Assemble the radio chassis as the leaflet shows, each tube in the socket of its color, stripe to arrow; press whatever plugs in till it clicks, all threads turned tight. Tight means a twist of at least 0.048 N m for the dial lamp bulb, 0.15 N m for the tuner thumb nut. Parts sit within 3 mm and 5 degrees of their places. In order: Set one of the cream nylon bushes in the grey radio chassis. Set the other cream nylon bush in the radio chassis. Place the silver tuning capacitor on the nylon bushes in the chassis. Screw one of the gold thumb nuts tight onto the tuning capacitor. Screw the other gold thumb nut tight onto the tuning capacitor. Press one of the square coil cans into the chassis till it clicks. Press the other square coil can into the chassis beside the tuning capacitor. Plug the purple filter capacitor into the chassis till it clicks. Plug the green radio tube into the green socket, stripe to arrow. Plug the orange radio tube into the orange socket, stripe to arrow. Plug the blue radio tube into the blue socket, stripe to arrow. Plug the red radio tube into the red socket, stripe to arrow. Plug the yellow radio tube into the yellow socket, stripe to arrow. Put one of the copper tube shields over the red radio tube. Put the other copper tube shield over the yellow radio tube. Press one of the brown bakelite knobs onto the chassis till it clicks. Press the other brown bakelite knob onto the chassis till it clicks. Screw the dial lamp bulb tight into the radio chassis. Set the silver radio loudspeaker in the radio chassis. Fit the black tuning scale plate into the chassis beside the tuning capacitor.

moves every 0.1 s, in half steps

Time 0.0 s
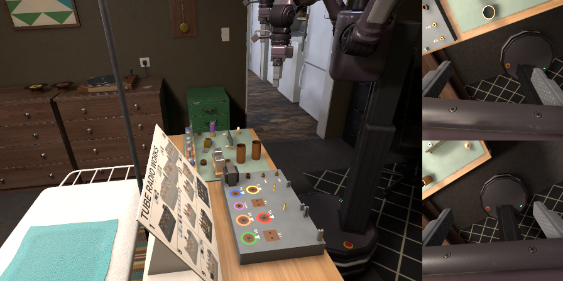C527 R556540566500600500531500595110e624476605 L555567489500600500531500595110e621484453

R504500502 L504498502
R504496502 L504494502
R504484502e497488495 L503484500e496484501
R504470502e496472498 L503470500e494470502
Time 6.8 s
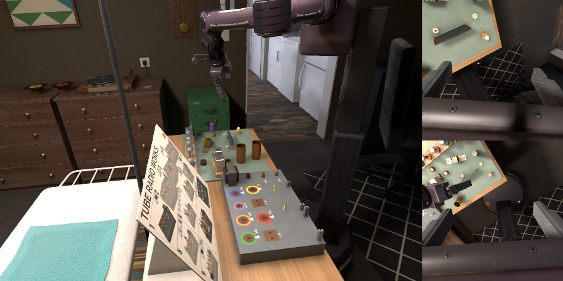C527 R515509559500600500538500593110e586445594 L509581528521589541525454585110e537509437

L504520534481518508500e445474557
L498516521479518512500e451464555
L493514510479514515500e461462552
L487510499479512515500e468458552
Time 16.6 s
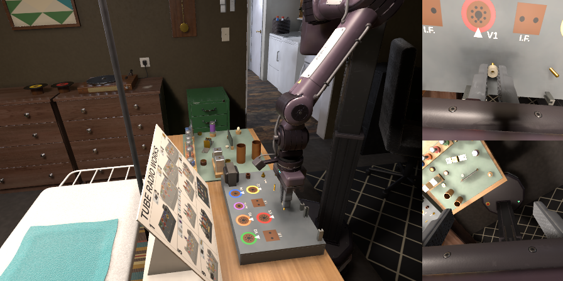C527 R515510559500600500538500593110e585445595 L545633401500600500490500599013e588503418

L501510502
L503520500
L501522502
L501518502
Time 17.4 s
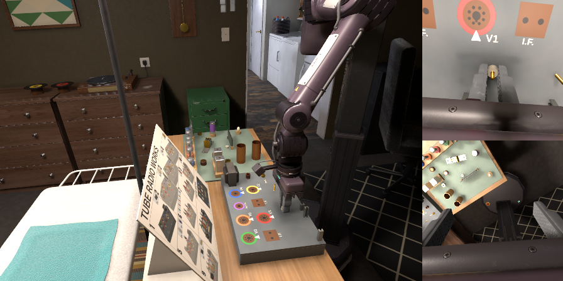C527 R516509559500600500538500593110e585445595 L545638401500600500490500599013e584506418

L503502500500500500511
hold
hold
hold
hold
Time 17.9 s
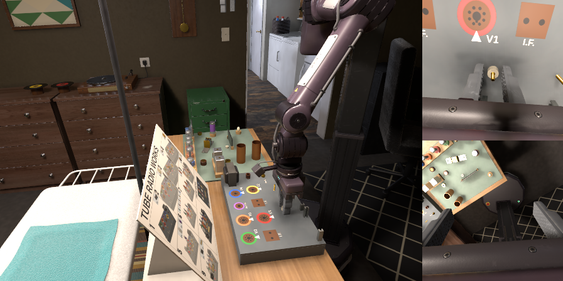C527 R515510559500600500538500593110e585445594 L545639401500600500490500599024e584506418

hold
L504494502
L505474504
L503452505
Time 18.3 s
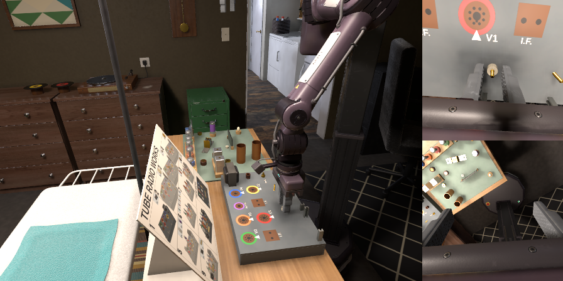C527 R515509559500600500538500593110e585445595 L545636401500600500490500599024e586505418

L500442514500506500503
L493444532500518500500e531480502
L482458564500540500500
L470472595500562500500
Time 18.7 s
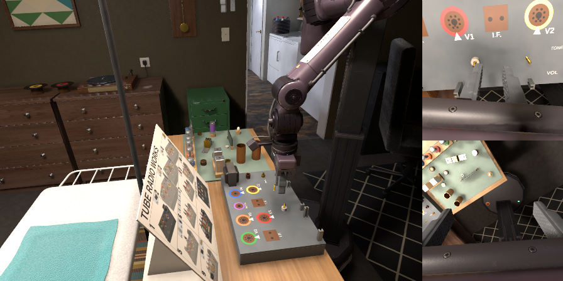C527 R516509559500600500538500593110e586446594 L542625411500600500512500599027e592500418

L464486614500582500500
L464494622500596500500
L466498618500600500500e444510501
L470498612502602499500e442518502
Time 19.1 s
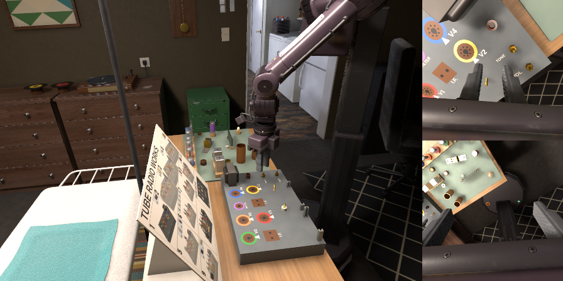C527 R515510559500600500538500593110e586446594 L534623434500600499568500573027e583499418

L469498608503602500500e437522505
L469498605501602502500
L471498604500604500500
L470498602500604500500
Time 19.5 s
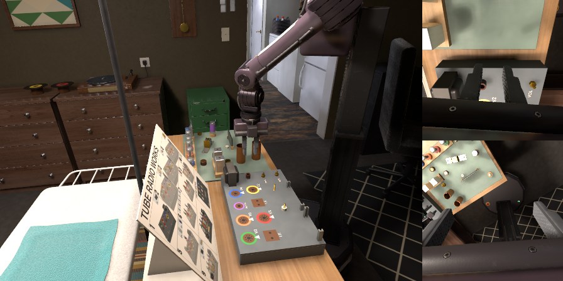C527 R515509559500600500538500593110e586446594 L526623461500600500600500492027e568504420

L471500604500602500500
L469500605500602500500
L467498609500602500500
L467498612501602502500e409534558
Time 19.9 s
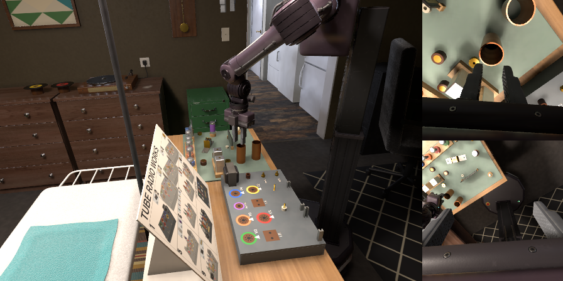C527 R515509559500600500538500593110e586446594 L519624485500600500565500424027e550512428

L466500618501600502500
L463502617500594500500
L470514610500578500500
L474526595501560502500
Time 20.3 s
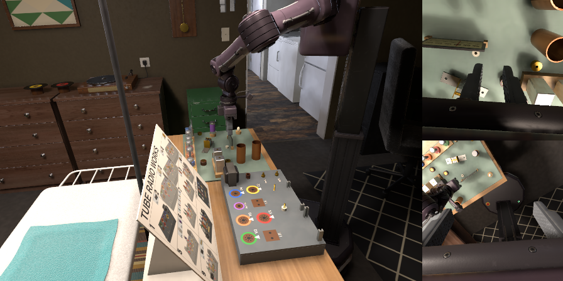C527 R515509559500600500538500593110e586446594 L511625506500600500510500400027e530519445

L486536559500534500500
L496536525500514500500
L501522504
hold
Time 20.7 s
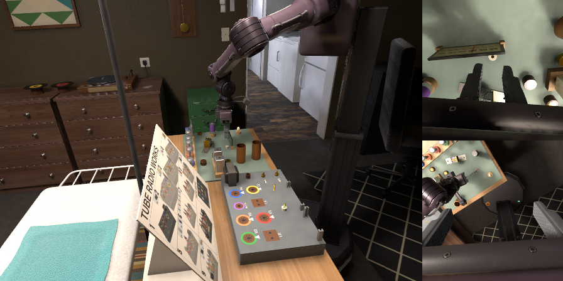C527 R515509559500600500538500593110e586445594 L509632514500600500493500400027e525524454

hold
L504498502
hold
hold
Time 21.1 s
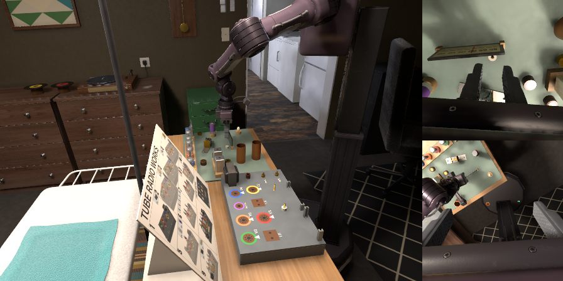C527 R515509559500600500538500593110e586446594 L509632514500600500493500400027e525524454

L501520502
L501544502
L501554502
L503552500
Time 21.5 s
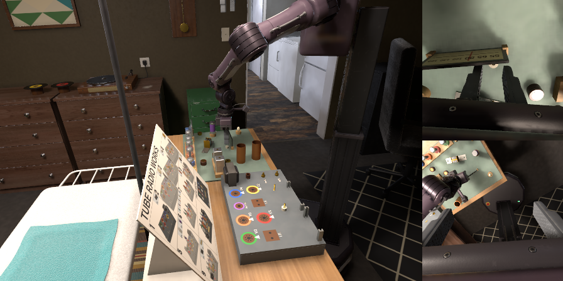C527 R515509559500600500538500593110e586446594 L509642515501600500493500400027e525528457

L503540500
L503524500501500502473
L503510500
hold
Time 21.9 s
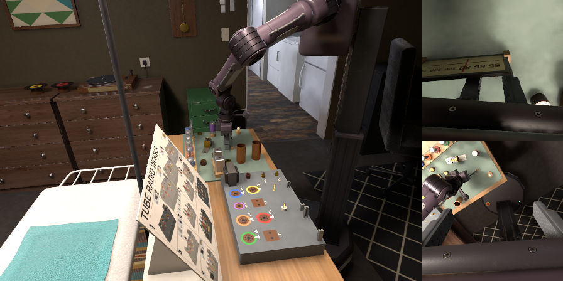C527 R515509559500600500538500593110e586446594 L509647515500600500493500400020e525531458

hold
hold
hold
L501494502
L501476502
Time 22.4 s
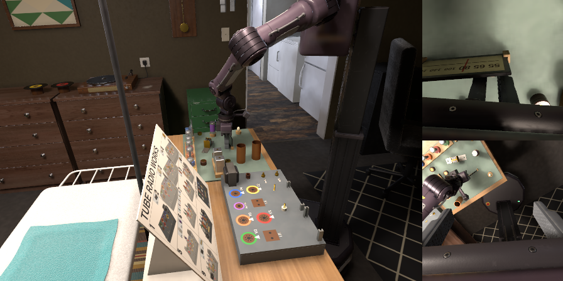C527 R515509559500600500538500593110e586446594 L509647514500600500493500400014e525530458

L503452500e497474490
L503428500
L505412497499498498500
L510416480499486498500
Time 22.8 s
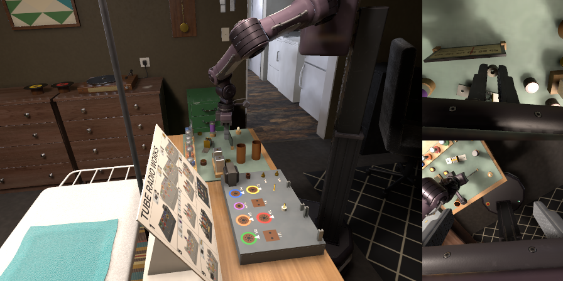C527 R515509559500600500538500593110e586445594 L509632514500600500494500400014e525523453

L518432460500470500500
L530456432500444500500
L538478409500420500500
L541494402499406498500
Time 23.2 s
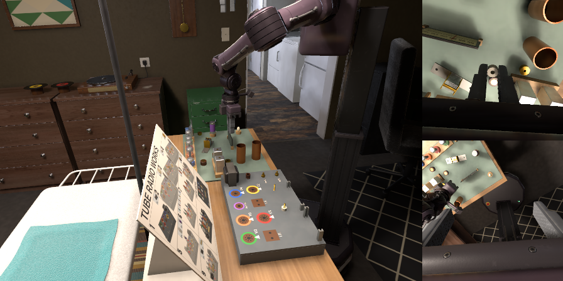C527 R515510559500600500538500593110e586445594 L514622500500600500534501406014e536517438

L537500407499402498500
L535502414500400500500
L534502420500400500500
L533500422500400500500
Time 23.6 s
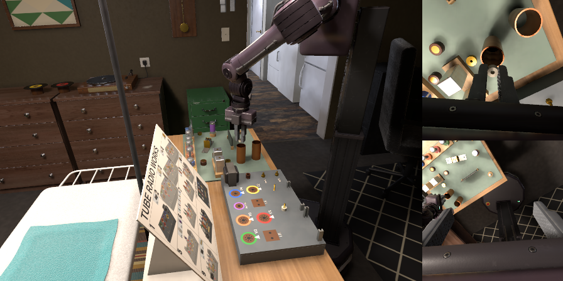C527 R515509559500600500538500593110e586445594 L522623480500600500590500456014e552511426

L533500422500400500500
L533502422499400498500
L532502421499402498500e561476479
L532500421498402501500e563478482
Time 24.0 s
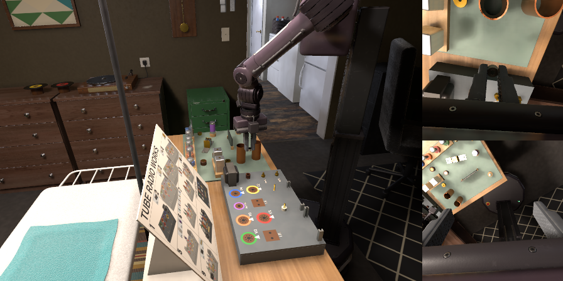C527 R515510559500600500538500593110e586446594 L528623462501600500595499530014e566504421

L534500420498400501500e560476487
L536502416500400500500e557480491
L536502413500400500500
L537500407500404500500
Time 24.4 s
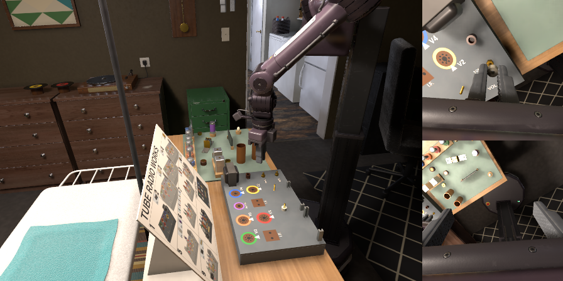C527 R515510559500600500538500593110e586446594 L536624443500600500547500588014e580499418

L539502406500410500500
L534508420500428500500
L526516440500452500500e519506499
L514526468500474500500
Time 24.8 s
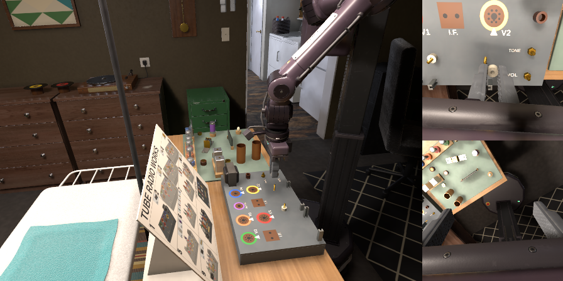C527 R516509559500600500538500593110e586446594 L542626426500600501494499600014e588497418

L505532489
L502524499
L504510502498500501500
L504502502
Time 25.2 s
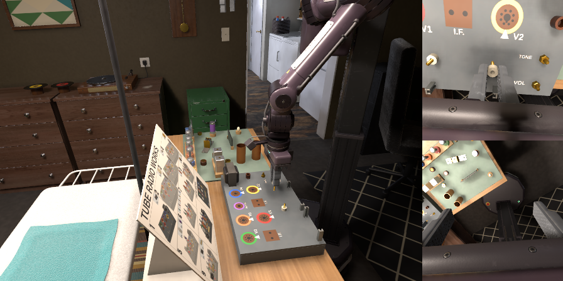C527 R515510559500600500538500593110e585446594 L543631424500600500490500599014e585499418

hold
hold
hold
L503500500
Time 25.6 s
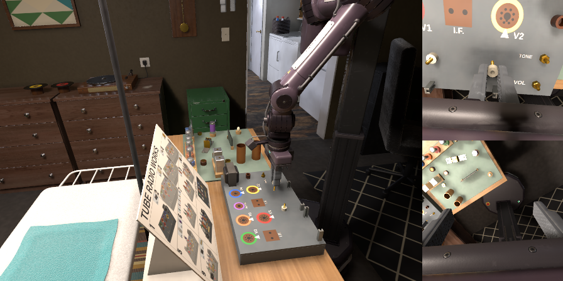C527 R516509559500600500538500593110e586445594 L543631424500600500490500599014e585499418

L501502502
L501506502
L503508500
hold
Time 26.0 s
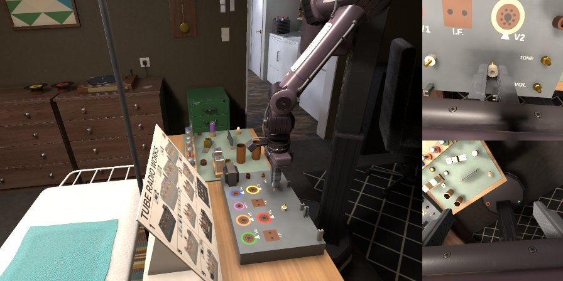C527 R515510559500600500538500593110e585445594 L543633424500600500490500599014e584500418

L503500500
hold
hold
L501510502
L503520500
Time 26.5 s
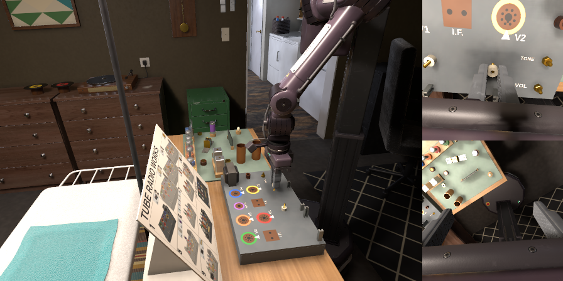C527 R515509559500600500538500593110e586445594 L543634424500600500490500599014e582501418

L503522500
L501518502
L501510502
L503502500500500500500
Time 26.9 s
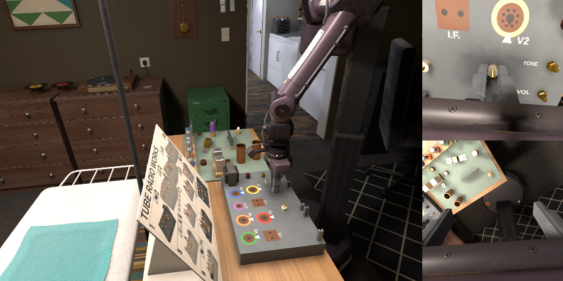C527 R515509559500600500538500593110e585445594 L543638424500600500490500599014e579502418

hold
hold
L503502500500500500510
hold
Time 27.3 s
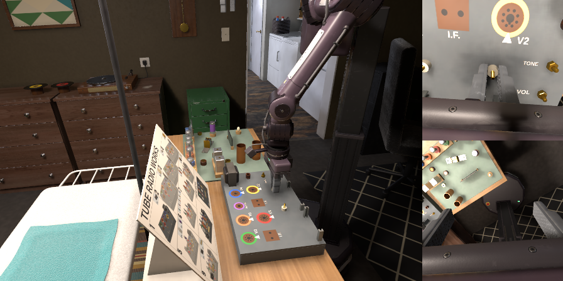C527 R515510559500600500538500593110e585446594 L543638424500600500490500599014e579502418

hold
hold
hold
hold
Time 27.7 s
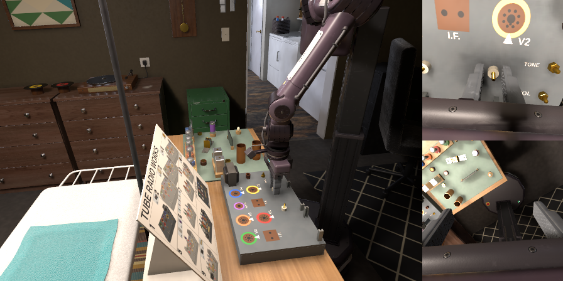C527 R515510559500600500538500593110e585446594 L543639424500600500490500599024e578502418

L502494503500500500522
L502474503
L502454503
L498446511
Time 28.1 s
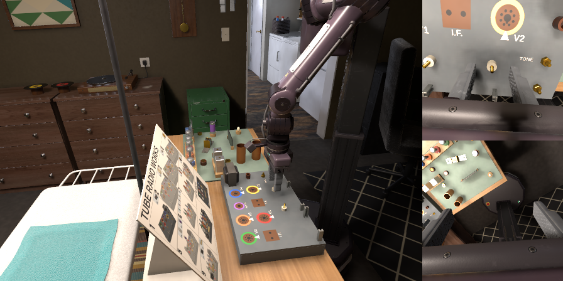C527 R515509559500600500538500593110e586445594 L542632424500600500490500599046e583500418

L489446525500502500500
L471456555500506500500
L454470584500508500500
L441484603500510500500
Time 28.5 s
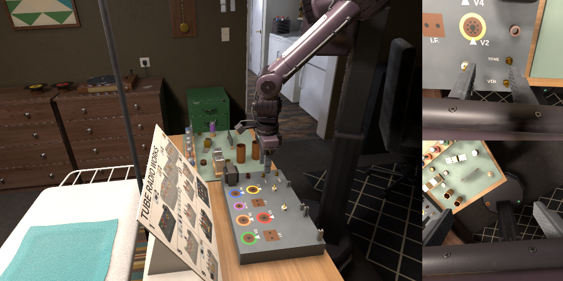C527 R516509559500600500538500593110e585446594 L535624438500600500494500600046e583499418

R501500502 L437492608500512500500
L437496608500514500500
L440496609500514500500
L442496608500514500500
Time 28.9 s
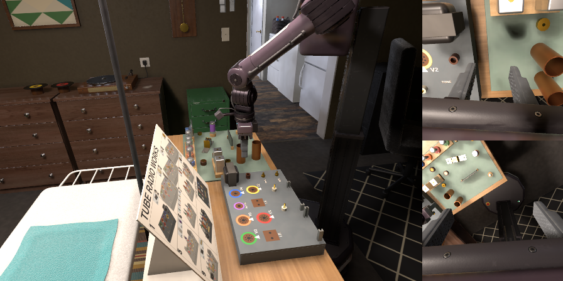C527 R515510559500600500538500593110e585445594 L520623462500600500505500600046e565506421

L440498609500514500500
L438498610500514500500
L438496610500516500500
L440498609500516500500e405520573
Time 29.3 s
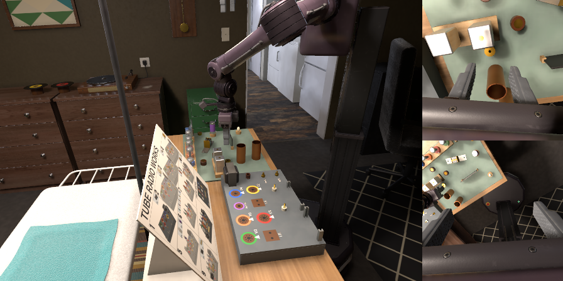C527 R515509559500600500538500593110e586445594 L506623487501600500516500599046e543513432

L440500609501514502500
L437504608500512503500
L444514604500512500500
L450528595500510500500
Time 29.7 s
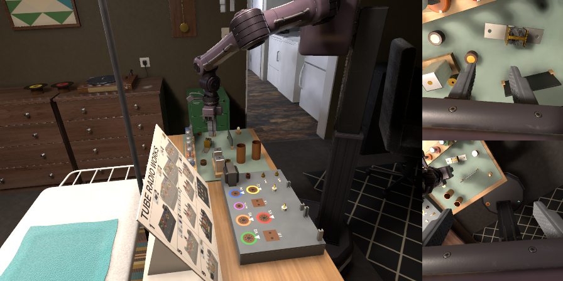C527 R515509559500600500538500593110e586445594 L492626510501600500526500597046e525518452

L460540578501506502500
L478544548501504502500
L491540519
L500524503
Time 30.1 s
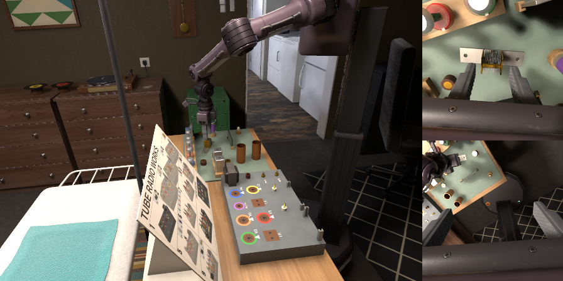C527 R515509559500600500538500593110e586445594 L487635519501600500528500596046e520524465

hold
L504498499
hold
hold
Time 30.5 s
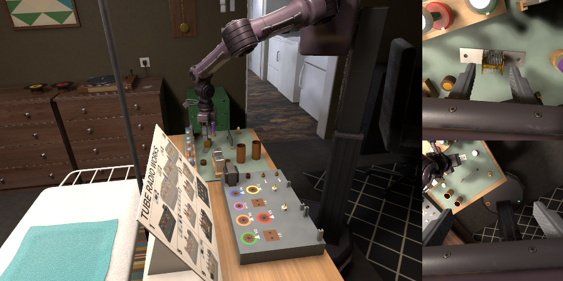C527 R515509559500600500538500593110e586445594 L487635518500600500528500596046e520525465

hold
L503512500
L503526500500498500500
L503528500e495512521
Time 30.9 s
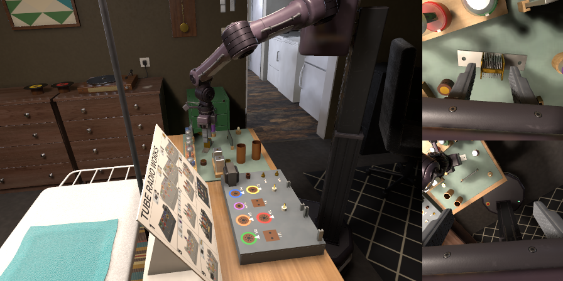C527 R515509559500600500538500593110e586445594 L487639518500600500527500596046e520527466

L503524500
L503518500
L506514501500500500460
L504506502500500500460
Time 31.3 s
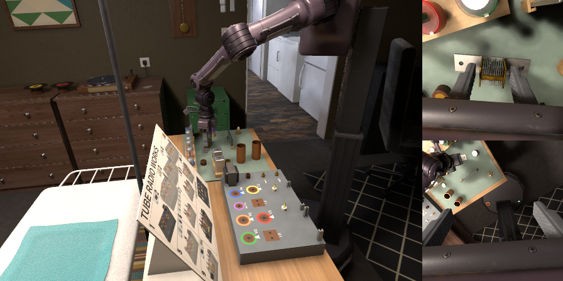C527 R515509559500600500538500593110e586445594 L487643519500600500527500596046e519528469

L503502500498500501460
L503498500498500501460
hold
hold
L503494500
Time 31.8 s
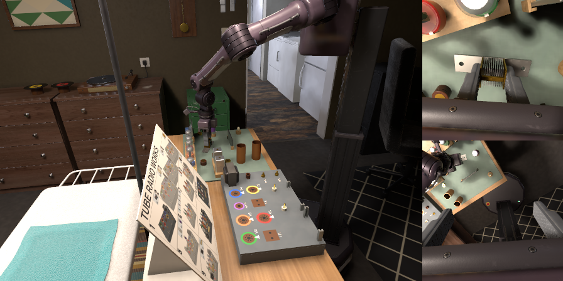C527 R515509559500600500538500593110e586445594 L487643519500600500527500596031e519529469

L503472500
L505446497
L512418479500498500500
L526402457500496500500
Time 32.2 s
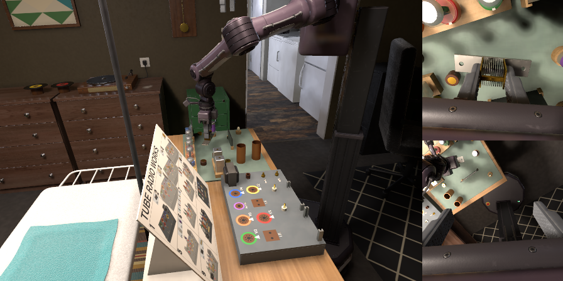C527 R515509559500600500538500593110e586445594 L489630515500600500526500597031e520523463

L541410429500494500500e536448416
L554428407500492500500
L561446395502490499500
L562462390499490498500
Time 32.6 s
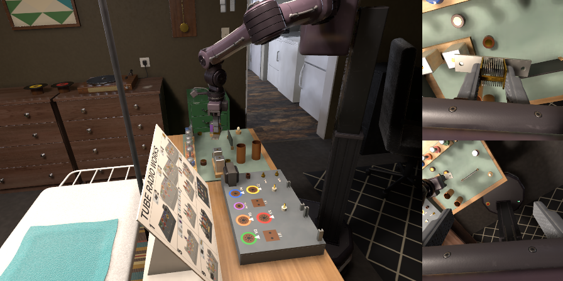C527 R515509559500600500538500593110e586445594 L499617497499600501521500598031e533514441

L564474386499488498500
L565482388500486500500
L565488388500486500500
L565492385499486498500
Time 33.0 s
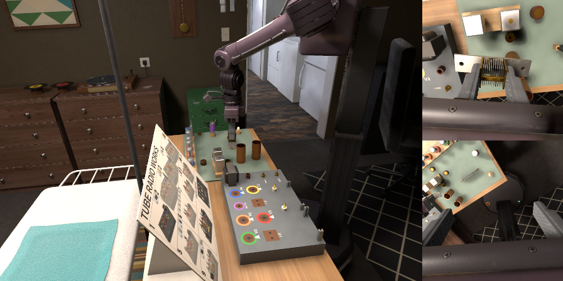C527 R515509559500600500538500593110e586445594 L514612469500600500510500600031e557508424

L565494385500486500500e614478460
L567496384500486500500e612480474
L565496385500486500500e601476487
L564498383497486500500e593476496
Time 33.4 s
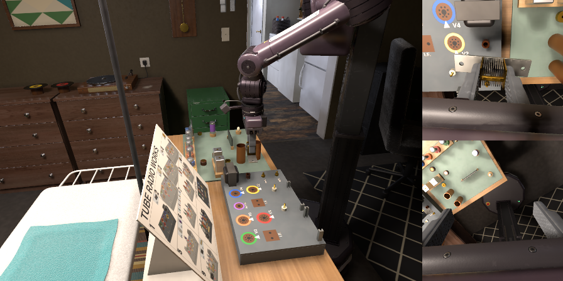C527 R515509559500600500538500593110e586445594 L528612443500600500499500600031e582502418

L564500386498488501500
L564508386500488500500
L559522394500490500500
L551536410497492500500
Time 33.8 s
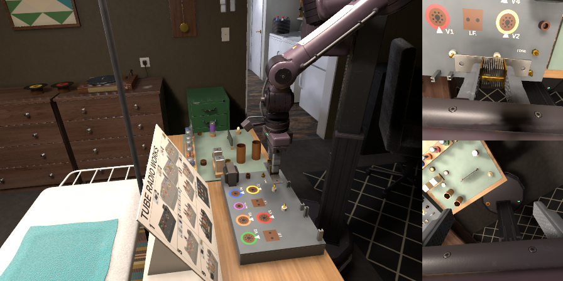C527 R516509559500600500538500593110e586446594 L541616418500600500491500600031e597497419

L533542442e496512498
L516542474
L505526494
L504510502500500500500
